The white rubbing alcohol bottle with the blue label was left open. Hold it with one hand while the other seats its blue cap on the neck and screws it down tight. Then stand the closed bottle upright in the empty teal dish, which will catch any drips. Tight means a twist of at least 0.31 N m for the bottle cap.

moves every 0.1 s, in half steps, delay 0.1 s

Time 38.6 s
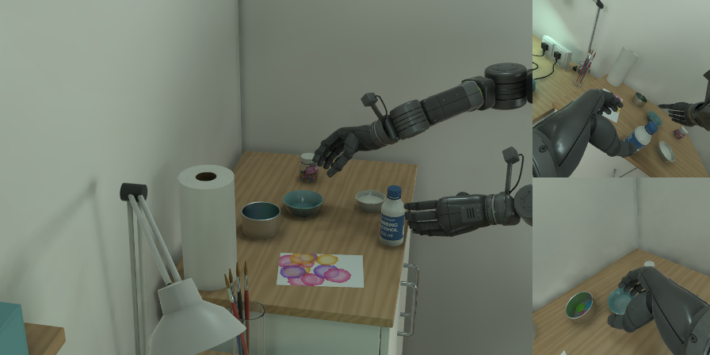C526 R534709693434570475465500594068t515505625i521588626m504588625r487587622l472589609e637675729 L580707643456537582589503546074t515498624i521409626m504409626r487408622l472407608e651731554

R563480444m500506500l501507497
R562482442t500498500i500502500e499492498
R561482443500502500500
R558484447l499503499
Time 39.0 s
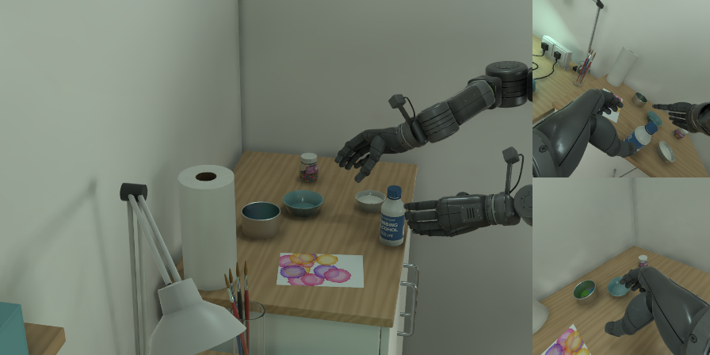C526 R545705682433570475465500594080t515499624i521594625m504594625r487594622l473593608e637674730 L580707643456537582589503546074t515498624i521409626m504409626r487408622l472407608e651731554

R556488454
R552494459
R549502466e496502491
R547508473e498500497
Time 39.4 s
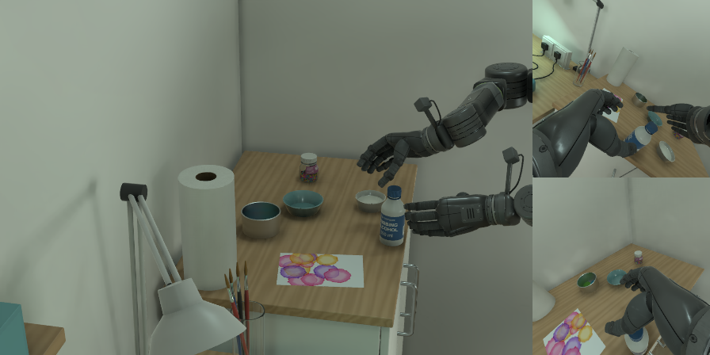C526 R556704673433570476466500594080t515499624i521594625m504594625r487594622l472596607e636674728 L580707643456537582589503546074t515498624i521409626m504409626r487408622l472407608e651731554

R541514482
R534520489
R528522495
R523524498
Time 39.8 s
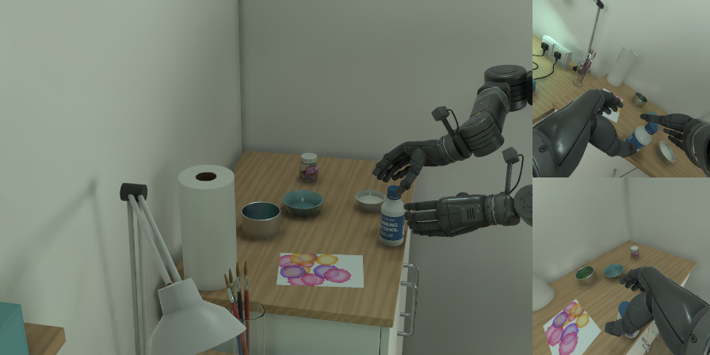C526 R564708669433570476466500594080t515499624i521594625m504594625r487594622l472596607e636676728 L580707643456537582589503546074t515498624i521409626m504409626r487408622l472407608e651731554

R517520503
R512516504
R509510503499502498500
hold
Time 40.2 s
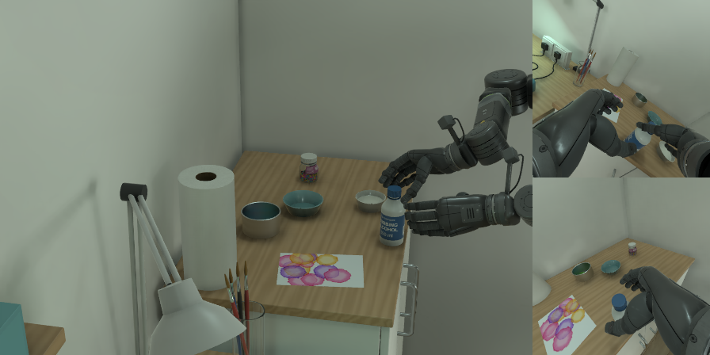C526 R567712669433571476466500594080t515499624i521594625m504594625r487594622l472596607e637679729 L580707643456537582589503546074t515498624i521409626m504409626r487408622l472407608e651731554

R501498502500500500500
hold
hold
R503516501t500504500i500497500m500497500r500498500l500498501
R502536499t500506500i500495500m500495500r500495500l500496502e502514496
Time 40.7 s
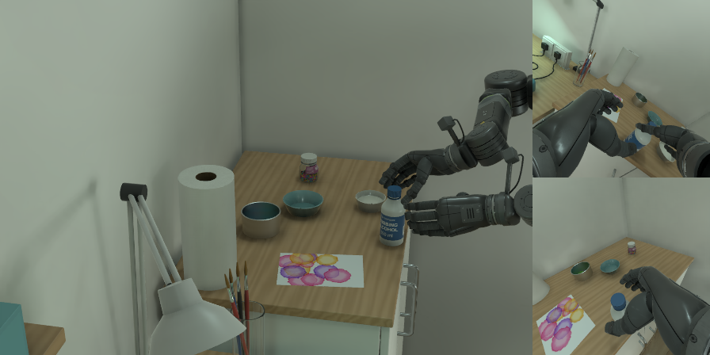C526 R567713669433571476466500594080t515499624i521594625m504594625r487594622l472596607e637679729 L580707643456537582589503546074t515498624i521409626m504409626r487408622l472407608e651731554

R499546498t500506500i500495500
R499544498t500506500i500495500m500495500r500495500l500496501
R500536500t500506500i500495500m500495500r500495500l500495501
R502526499t500505500i500495500m500495500r500495500l500493501
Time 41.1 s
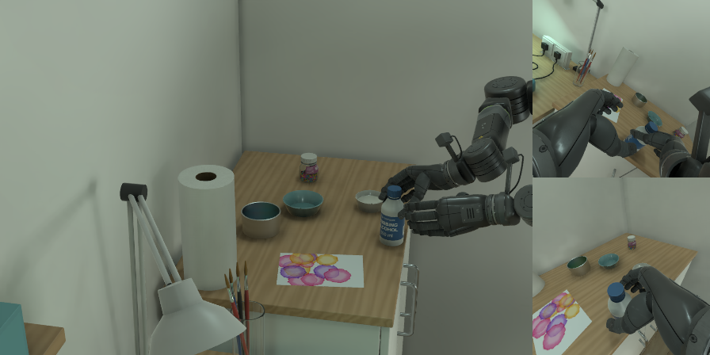C526 R566723669434571476466500594064t515507624i521587625m504587625r487588622l472589609e638685727 L580707643456537582589503546074t515498624i521409626m504409626r487408622l472407608e651731554

R502514499t500505500i500495500m500495500r500495500l500493500
Rt500505500i500495500m500495500r500495500l500495500
Ri500495500m500495500r500495500l500495500
Rt500504500i500495500m500495500r500495500l500494500
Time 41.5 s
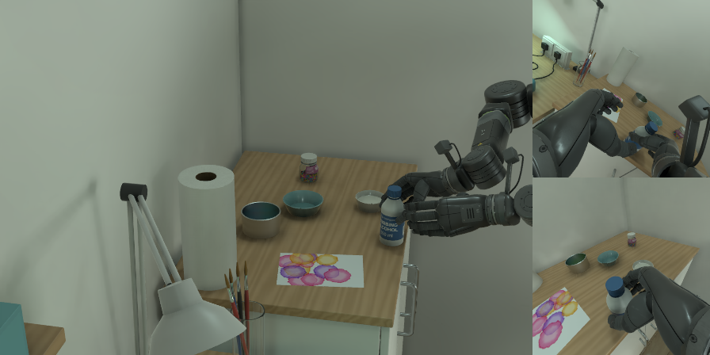C526 R566725669433571476466500594054t515513624i521581625m504582626r487582622l472582609e638686727 L580707643456537582589503546074t515498624i521409626m504409626r487408622l472407608e651731554

Rt500504500i500495500m500495500r500495500
Rt500504500i500495500m500495500r500495500l500495500
Rt500499500i500495500m500500499r500495500l500495500
Rt500506499i500497499m500498499r500495500l500497500
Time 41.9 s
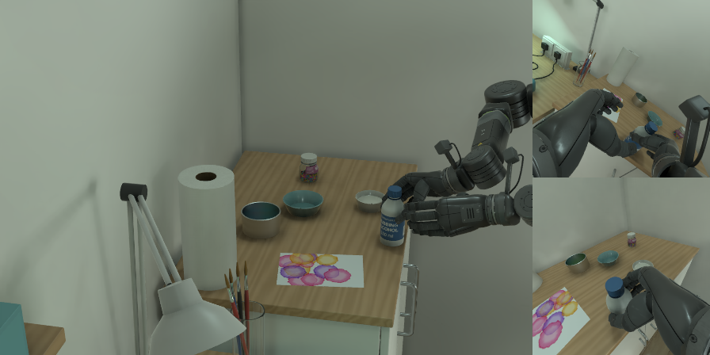C526 R566725669434571476466500594047t515515624i521576625m504577626r487576622l472575609e638686727 L580707643456537582589503546074t515498624i521409626m504409626r487408622l472407608e651731554

Rt501521496i500491498m500495498
Rt503535491i500485497m500491498
Rt503536489i499482496m500489497r500494499
Rt503535489i499480495m500487497l500499500
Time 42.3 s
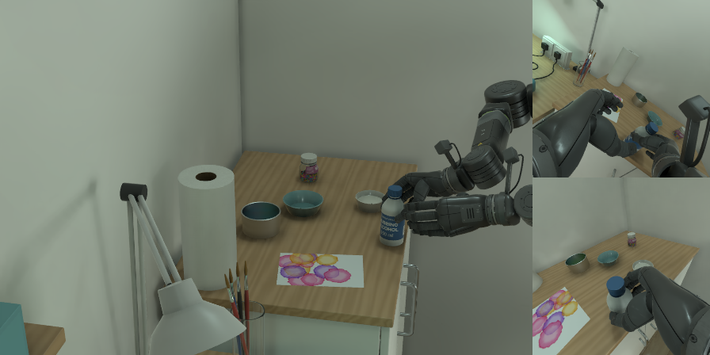C526 R566725669434571476466500594043t516519624i521576625m504577625r487573622l472573609e638686727 L580707643456537582589503546074t515498624i521409626m504409626r487408622l472407608e651731554

Ri499479495m500486497r501493498
R499490503
R498476504t501534489
R496458508e495474506
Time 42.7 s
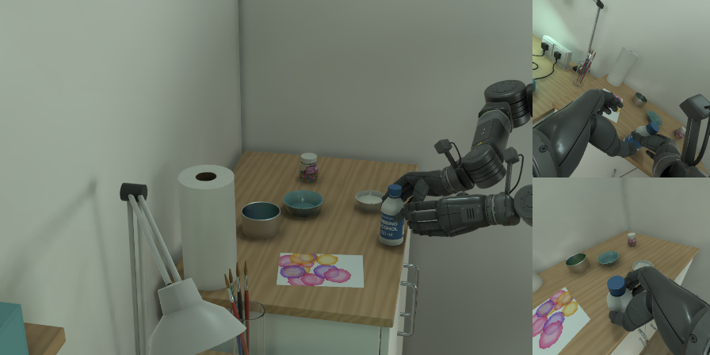C526 R566724669434571476466500594042t517519624i521575625m503576625r487571621l472572609e638686727 L580707643456537582589503546074t515498624i521409626m504409626r487408622l472407608e651731554

R492444510e494466509
R476442521e498466511
R457450537e503468518
R440466551
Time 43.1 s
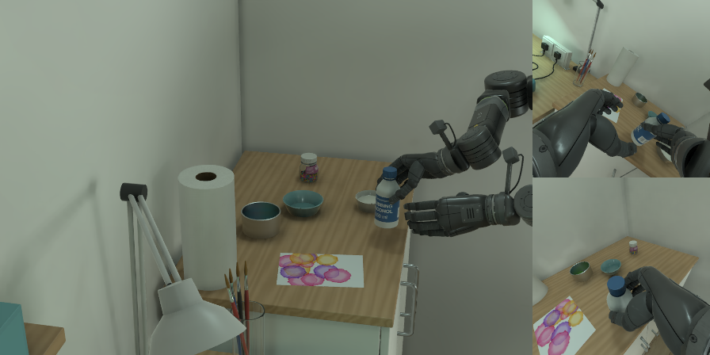C526 R562714672434571476466500594042t516519624i521575625m503576625r488571621l472572609e637680729 L580707642456537582589503546074t515498624i521409626m504409626r487408622l472407608e651731554

R432484557500498500500
R427492560
R427496560e499490503
R427496560e498490497
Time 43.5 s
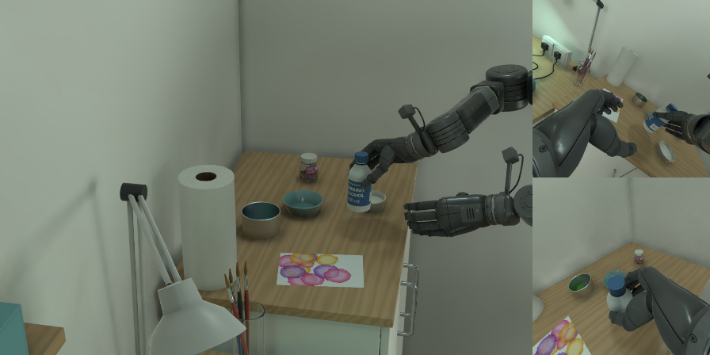C526 R547711684434571476465500594042t516519624i521575625m503576625r488571621l472572609e638677732 L579707643456537582589503546074t515498624i521409626m504409626r487408622l472407608e651731554

R428496557501498502500e496494491
R431498558t500535489r500496499e493498486
R434498555e490498478
R439498549498500501500e489498474
